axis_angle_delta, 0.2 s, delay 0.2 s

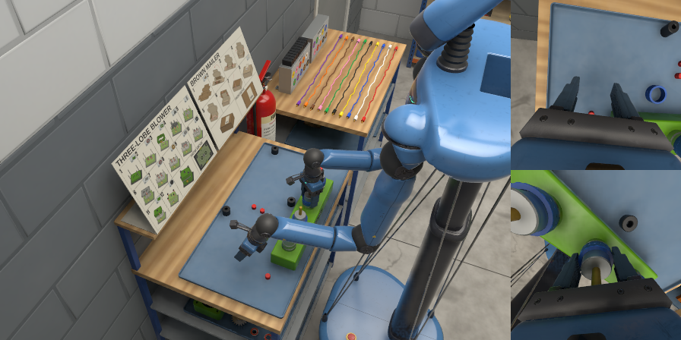R 387 -14 104, 0 0 -100, 79 -62 0, 57. L 513 329 127, 42 -4 -91, -8 -100 0, 58. Base. Camera 41 1214 1557, 30 -63 -71, -91 -41 -2

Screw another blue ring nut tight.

right position: 0.0 -0.1 0.0; rotation: 0.00 0.00 -1.00 2.3; gripper: 7.5
left position: 0.0 0.0 0.0; gripper: 7.9
base: 0.0 0.0 0.0
